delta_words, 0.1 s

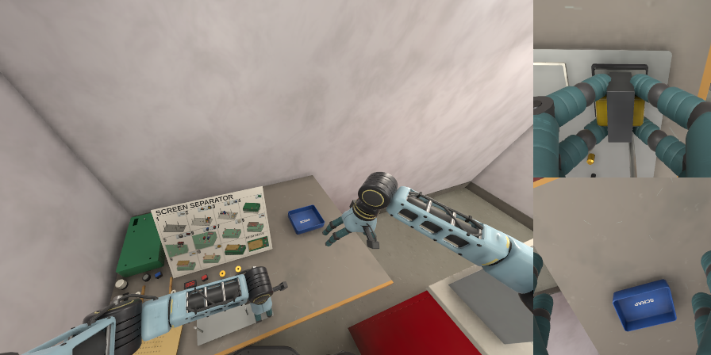R 258 525 281, 0 100 0, -100 0 0, 112, tips 19 -66 131, 19 66 131, -19 66 131, -19 -66 131. L -22 750 151, 0 100 0, 31 0 -95, 11, tips 19 13 130, 19 -15 131, -19 -16 129, -19 16 129. Base. Head 0 43. Camera 792, 0 68 73, 100 0 0

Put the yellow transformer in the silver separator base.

R right 0 tipaway 0t500500500i500500500m500500500r500500500 L right 1 down 2 tipaway 0 close 11t500486494i500527486m500514494r500481491 B500500500
